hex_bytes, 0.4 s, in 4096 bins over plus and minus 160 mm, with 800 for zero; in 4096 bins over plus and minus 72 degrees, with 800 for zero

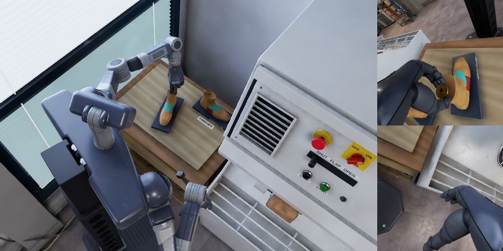R 93 1428 439, -34 91 -25, 73 42 53, 96, tips 15 -12 123, 21 106 124, 4 106 125, -13 107 122, -28 104 102. L 0 1492 1086, 1 100 1, -13 -1 99, 29, tips 17 -25 125, 24 -68 126, 6 -68 126, -10 -42 56, -22 -42 51. Base. Camera 1666, 5 86 50, 100 -6 0

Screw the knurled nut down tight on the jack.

8047FF7FF8008008000008008008008008008008008008008008008008008008008088068037F98082E89077F68438008037AD8018007A380180280D8367F680583A800800800
